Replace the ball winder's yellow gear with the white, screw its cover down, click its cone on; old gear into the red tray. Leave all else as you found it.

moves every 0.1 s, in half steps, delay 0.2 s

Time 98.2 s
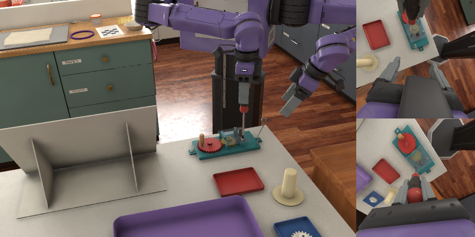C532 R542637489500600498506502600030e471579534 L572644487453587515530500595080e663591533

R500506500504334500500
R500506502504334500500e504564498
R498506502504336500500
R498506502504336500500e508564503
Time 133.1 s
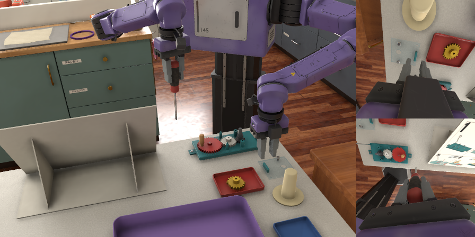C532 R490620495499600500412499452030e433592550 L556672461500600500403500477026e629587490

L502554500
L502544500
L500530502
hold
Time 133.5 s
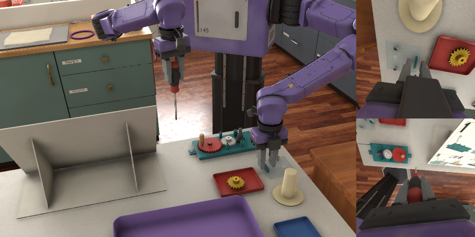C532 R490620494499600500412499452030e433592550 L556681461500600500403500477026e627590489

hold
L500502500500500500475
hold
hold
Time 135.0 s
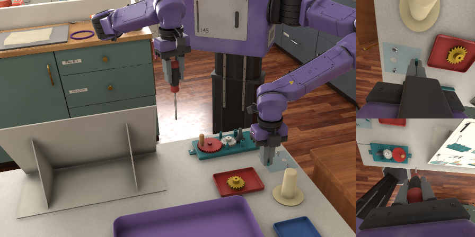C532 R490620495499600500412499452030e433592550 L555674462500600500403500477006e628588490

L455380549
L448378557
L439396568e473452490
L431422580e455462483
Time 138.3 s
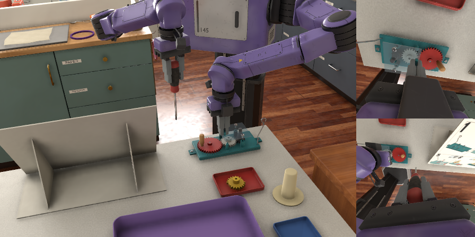C532 R490620495499600500412499452030e433592550 L527670493500600500403500477006e604585482

L500508500
L500506500
L500506500
L500506500
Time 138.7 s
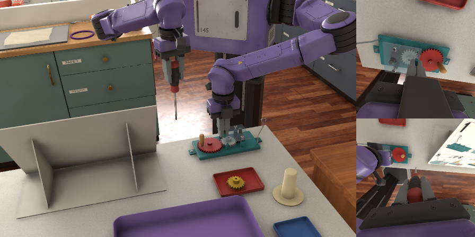C532 R490620495499600500412499452030e433592550 L527672493501600500403501477006e603585481

L500506500
L500506500
L500506500
hold
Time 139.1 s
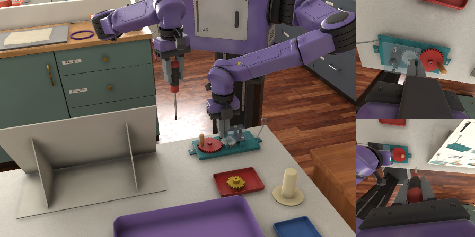C532 R490620495499600500412499452030e433592550 L527672493501600500403501477006e603585481

hold
L500506500
L500508500
L500510500
L502512500
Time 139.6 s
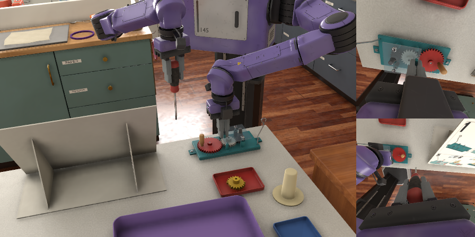C532 R490620495499600500412499452030e433592550 L527672493501600500403502477006e603585481

L500500500500500500500
L500498500500500502500
hold
hold
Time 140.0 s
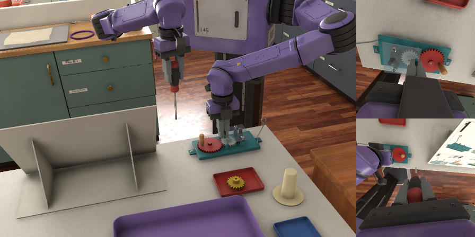C532 R490620495499600500412499452030e433592550 L527673493502600500403502478006e602585481

L500500500
hold
L500502500500500502500
L500498500
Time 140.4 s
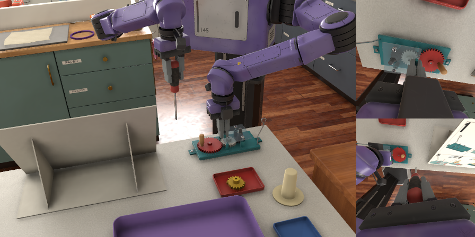C532 R490620495499600500412499452030e433592550 L527672493501600500403501477006e603585481

L500494500
L500490500
L500488500
hold
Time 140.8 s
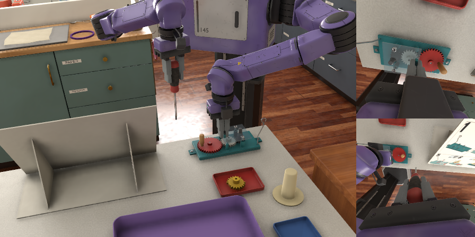C532 R490620495499600500412499452030e433592550 L527672493501600500403501477006e603585481

hold
hold
hold
hold
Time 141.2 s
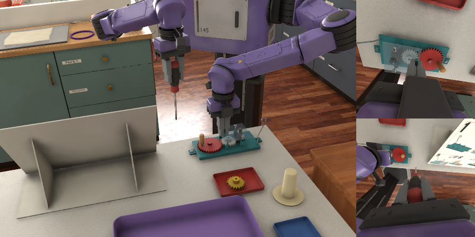C532 R490620495499600500412499452030e433592550 L527671493500600500403501477006e603584482

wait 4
L500498502500500502500
L500500502500500504500
L502500502500500506500
L502502502
L502504500
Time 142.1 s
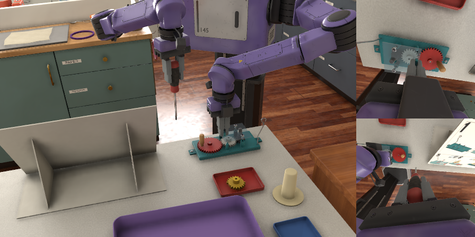C532 R490620495499600500412499452030e433592550 L527671493499600500403499478006e604584482

L500506502
L500508500
L500508500
L500506500
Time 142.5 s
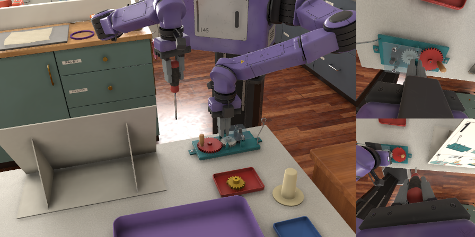C532 R490620495499600500412499452030e433592550 L527671494498600500403498477006e605585482

L500506500
L500506500
L500508500
hold
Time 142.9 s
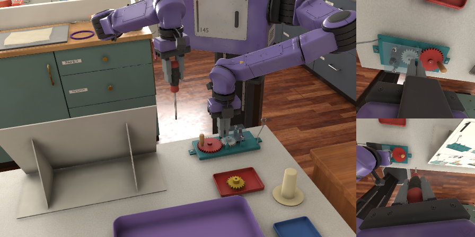C532 R490620495499600500412499452030e433592550 L527672494499600500403499478006e604585482

hold
L500500500500500500500
hold
hold
hold
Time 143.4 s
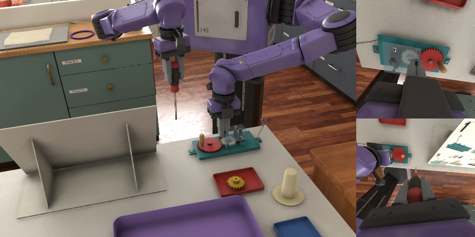C532 R490620495499600500412499452030e433592550 L527672494499600500403499478006e604585482

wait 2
L500496500
L500494500
L500490500
L500488500
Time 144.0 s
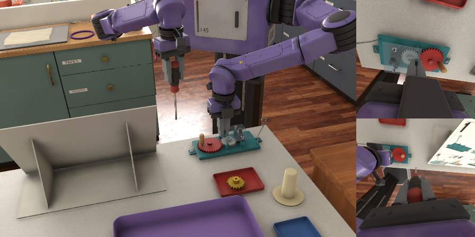C532 R490620495499600500412499452030e433592550 L527672494499600500403499478006e604584482

hold
hold
hold
hold
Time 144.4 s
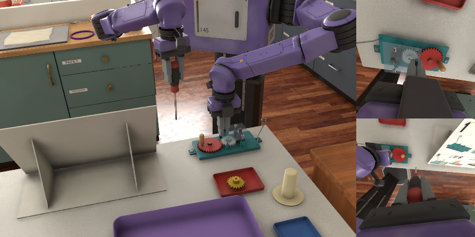C532 R490620495499600500412499452030e433592550 L527670494499600500403499478006e604584482

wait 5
L500502500
L500506500
L500508498
L500510498
L500508500
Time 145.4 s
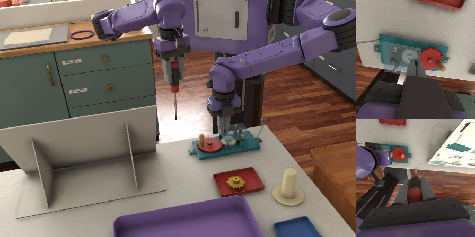C532 R490620495499600500412499452030e433592550 L527671493499600500403499478006e604584482

L500508500
hold
L500506500
hold
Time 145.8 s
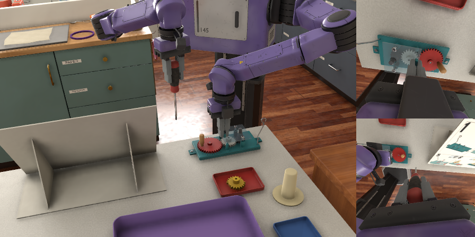C532 R490620495499600500412499452030e433592550 L527672493499600500403499478006e603584482

L500506500
hold
hold
hold
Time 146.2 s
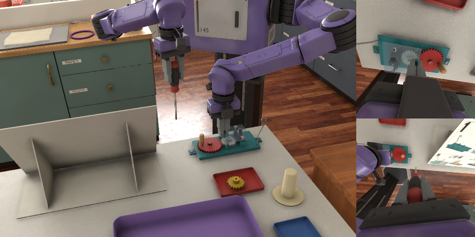C532 R490620495499600500412499452030e433592550 L527672493500600500403500477006e603584481

L500506500
L500508502
L500510502
L500512502
L500500500500500500500
L500498500500500502500
hold
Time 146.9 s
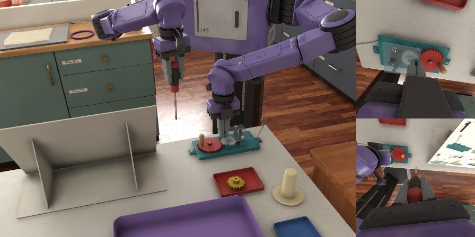C532 R490620495499600500412499452030e433592550 L527672493501600500403501478006e602584481

hold
L500500500
hold
L500500500500500502500
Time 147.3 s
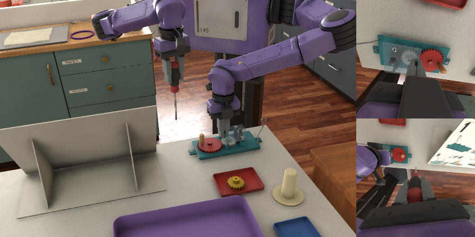C532 R490620495499600500412499452030e433592550 L527672493500600500403500478006e603584481

L500498500
L500494500
L500490500
L500488500
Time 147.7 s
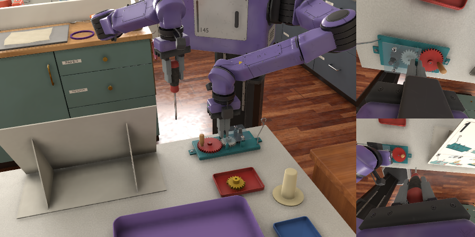C532 R490620495499600500412499452030e433592550 L527672493499600500403499478006e603584482

hold
hold
hold
L500498500
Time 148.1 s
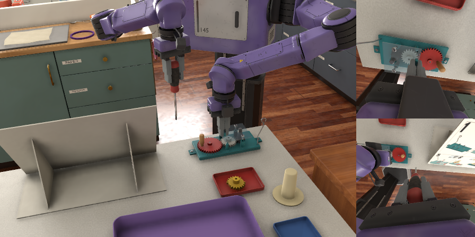C532 R490620495499600500412499452030e433592550 L527670493499600500403499478006e604583482

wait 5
L500500502500500502500
L500500504498500504500
L502502504498500506500
L502504504
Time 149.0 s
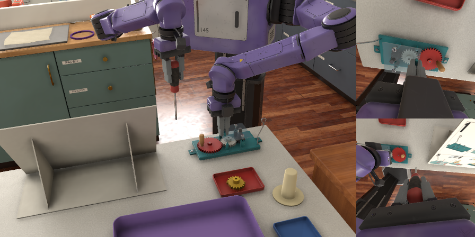C532 R490620495499600500412499452030e433592550 L527670493498600500403498478006e604583482

L502506504
L500508502500500502500
L500508502
L500508500
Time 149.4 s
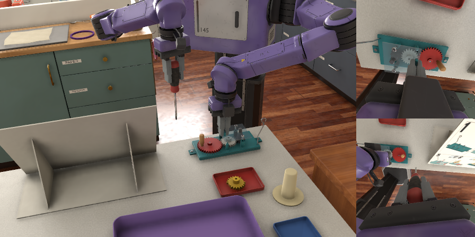C532 R490620495499600500412499452030e433592550 L527671494496600499403496478006e605583482

hold
L500506500
L500508500
hold
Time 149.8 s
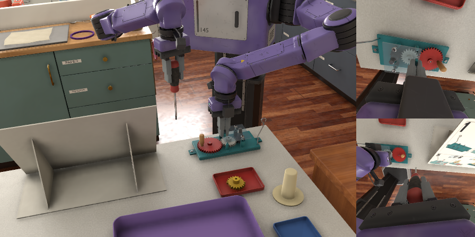C532 R490620495499600500412499452030e433592550 L527671494497600499403497478006e605584482

hold
L500500500500500500500
hold
hold
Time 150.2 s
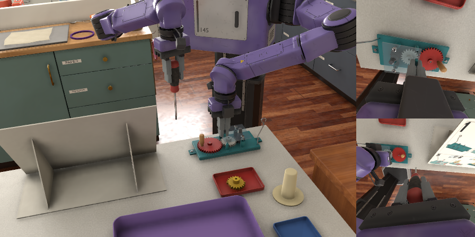C532 R490620495499600500412499452030e433592550 L527672494497600499403497478006e604583482

hold
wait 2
L500496500
L500494500
L500490500
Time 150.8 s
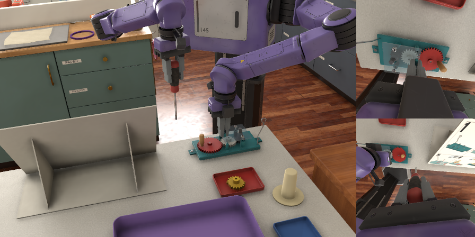C532 R490620495499600500412499452030e433592550 L527671494497600499403497478006e604583482

L500488500
hold
L500494500
hold
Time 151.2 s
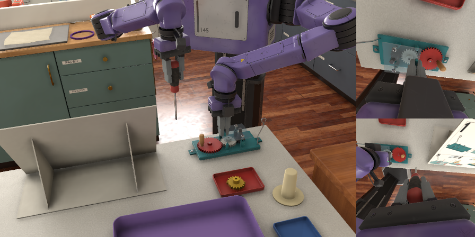C532 R490620495499600500412499452030e433592550 L527670494497600499403497478006e605582482

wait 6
L500502500
L500504500498500500500
L500508498496500500500
L500508500
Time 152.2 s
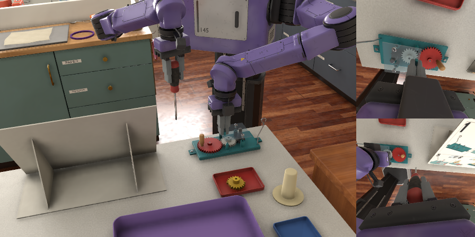C532 R490620495499600500412499452030e433592550 L527670494497600499403497478006e605582482

L500508500
L500508500
L500508500
hold
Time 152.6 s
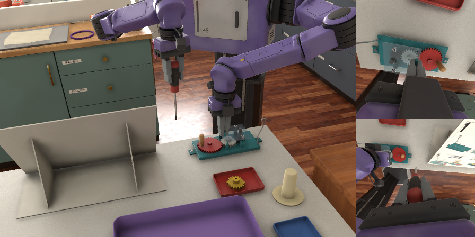C532 R490620495499600500412499452030e433592550 L527671493497600497403497478006e604583482

L500506500
hold
L500504500
hold
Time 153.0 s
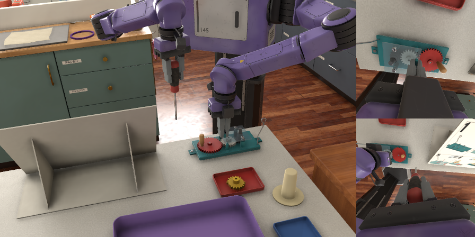C532 R490620495499600500412499452030e433592550 L527672493497600497403497478006e604583482

hold
hold
hold
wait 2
L500502502
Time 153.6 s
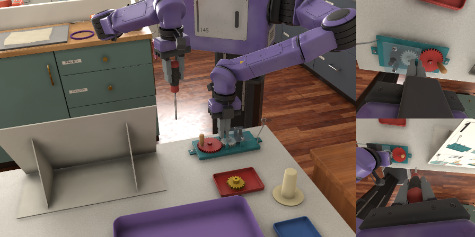C532 R490620495499600500412499452030e433592550 L527673493497600497403497478006e604583482

L500504502
L500506502
L498506500
L498508500
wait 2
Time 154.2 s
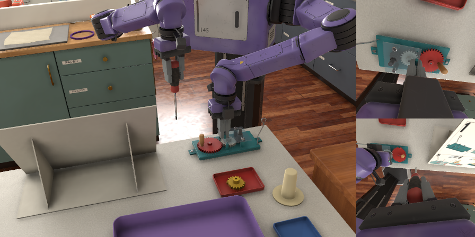C532 R490620495499600500412499452030e433592550 L527673493497600497403497477006e603584482

hold
L500500500500500500500
hold
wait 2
L500500500500500500520
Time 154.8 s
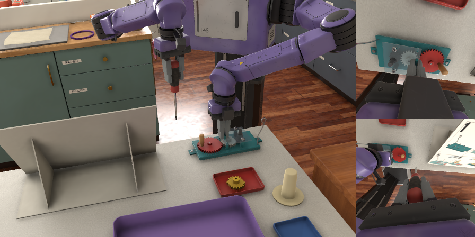C532 R490620495499600500412499452030e433592550 L527674493498600498403497477006e603584481

hold
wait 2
L500498500
L500480500500502502500
L500456500
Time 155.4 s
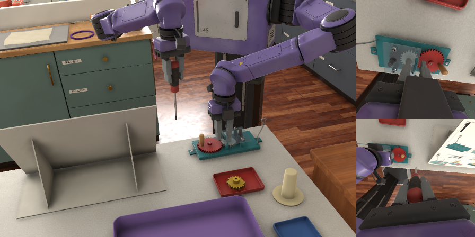C532 R490620495499600500412499452030e433592550 L527674493498600498403497477026e603584481

L510432499500518506500
L526418496497536508540e569474517
L543418493499558514540
L557424492499574516533
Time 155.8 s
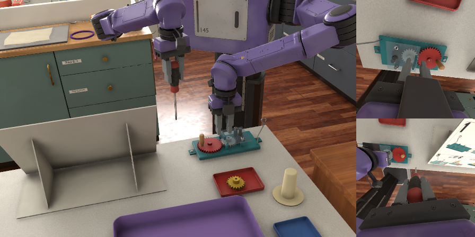C532 R490620495499600500412499452030e433592550 L528666493495600498401495484047e608580483

L563434490499582518500
L567438490497586518500
L567448492495586518500
L565456492495588520500e608528567
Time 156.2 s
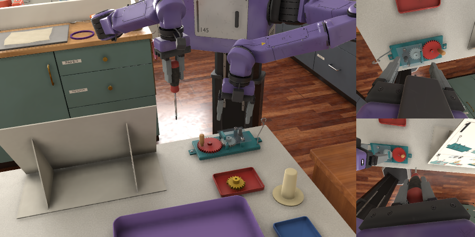C532 R490620495499600500412499452030e433592550 L537655492486599500404486524080e626579489

L567470492491586519500
L567480490489586521500
L567488488484584523500
R502500500 L567492488480584525500
